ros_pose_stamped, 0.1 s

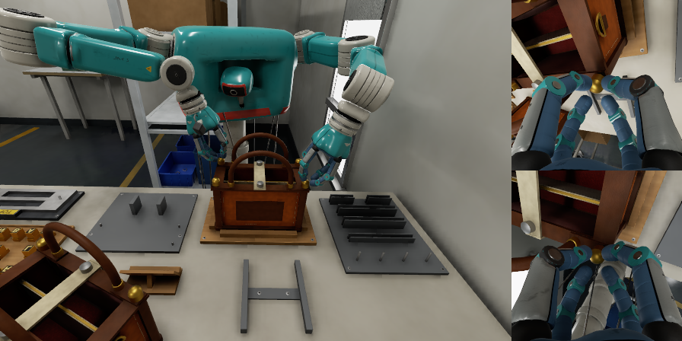R 378 -168 1008, 13 33 -93, -82 -50 -29, 19, tips 0 -16 123, 16 0 123, 0 16 123, -16 0 123. L 556 1 1007, -14 -33 -93, -11 94 -32, 19, tips 0 16 123, 16 0 123, 0 -16 123, -16 0 123. Base. Camera 928 -299 1306, -78 34 -53, 39 92 3
right_pose: {position: {x: 0.3780, y: -0.1683, z: 1.0085}, orientation: {x: -0.865, y: 0.467, z: 0.020, w: 0.180}}
right_gripper: {position: 0.0186}
right_thumb: {thumb_x: 0.0000, thumb_y: -0.0160, thumb_z: 0.1234}
right_index: {index_x: 0.0162, index_y: 0.0000, index_z: 0.1230}
right_middle: {middle_x: 0.0000, middle_y: 0.0160, middle_z: 0.1229}
right_ring: {ring_x: -0.0162, ring_y: 0.0000, ring_z: 0.1233}
left_pose: {position: {x: 0.5556, y: 0.0011, z: 1.0075}, orientation: {x: 0.040, y: -0.982, z: 0.167, w: 0.078}}
left_gripper: {position: 0.0185}
left_thumb: {thumb_x: 0.0000, thumb_y: 0.0158, thumb_z: 0.1230}
left_index: {index_x: 0.0157, index_y: 0.0000, index_z: 0.1231}
left_middle: {middle_x: 0.0000, middle_y: -0.0161, middle_z: 0.1232}
left_ring: {ring_x: -0.0160, ring_y: 0.0000, ring_z: 0.1230}
base: {forward: 0.0000, left: 0.0000, turn_left: 0.000}

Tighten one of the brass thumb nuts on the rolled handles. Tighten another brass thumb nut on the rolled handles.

right_pose: {position: {x: 0.3783, y: -0.1679, z: 1.0047}, orientation: {x: -0.934, y: 0.306, z: -0.014, w: 0.182}}
right_gripper: {position: 0.0107}
right_thumb: {thumb_x: 0.0000, thumb_y: -0.0110, thumb_z: 0.1234}
right_index: {index_x: 0.0117, index_y: 0.0000, index_z: 0.1230}
right_middle: {middle_x: 0.0000, middle_y: 0.0120, middle_z: 0.1229}
right_ring: {ring_x: -0.0117, ring_y: 0.0000, ring_z: 0.1233}
left_pose: {position: {x: 0.5549, y: -0.0009, z: 1.0038}, orientation: {x: 0.218, y: -0.958, z: 0.151, w: 0.105}}
left_gripper: {position: 0.0113}
left_thumb: {thumb_x: 0.0000, thumb_y: 0.0113, thumb_z: 0.1230}
left_index: {index_x: 0.0112, index_y: 0.0000, index_z: 0.1231}
left_middle: {middle_x: 0.0000, middle_y: -0.0116, middle_z: 0.1232}
left_ring: {ring_x: -0.0115, ring_y: 0.0000, ring_z: 0.1230}
base: {forward: -0.0002, left: 0.0000, turn_left: 0.000}
